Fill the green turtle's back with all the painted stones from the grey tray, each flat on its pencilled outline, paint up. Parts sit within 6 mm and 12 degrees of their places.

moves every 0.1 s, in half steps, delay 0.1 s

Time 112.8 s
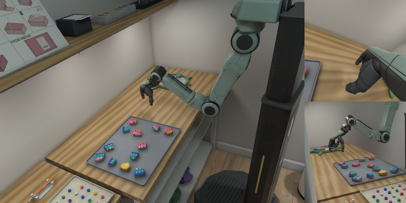C532 R475702573496600500438498579053t520507649i520605650m508552590r487548579e570688526

R437504394496444502500
R437502394496444502500
R437502394496444502500
R437504394494444501500
R437504394494446501500
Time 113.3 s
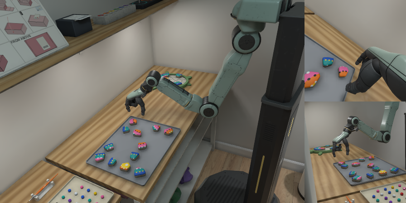C532 R459702543497600496407498536053t520507649i520605650m508552590r487548579e563686523

R435504394496446502500
R437504394496444502500
R437504394496444500500
R435504394496444500500
R435506394494446501500
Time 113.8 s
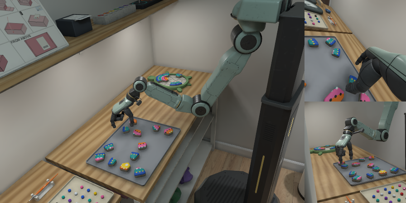C532 R442704514500600493401499484053t520507649i520605650m508552590r487548579e548678520

R437506394494446501500
R444502405496452500500
R450498417496458502500
R454498422496460500500
R459498432498464500500
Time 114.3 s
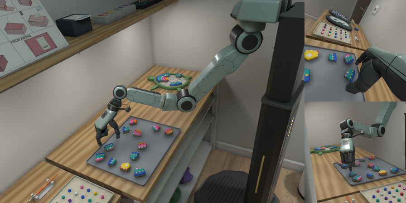C532 R427705487505600492419499442053t520507649i520605650m508552590r487548579e529663514

R462500441498470500500
R469506451498476500500
R476510462498480500500
R486508479
R495502494498498502500
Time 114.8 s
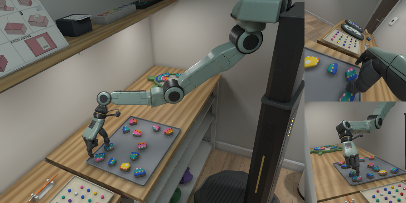C532 R419707473508599492436499423053t520507649i520605650m508552590r487548579e516647510

hold
hold
R500498500500500500500
hold
hold
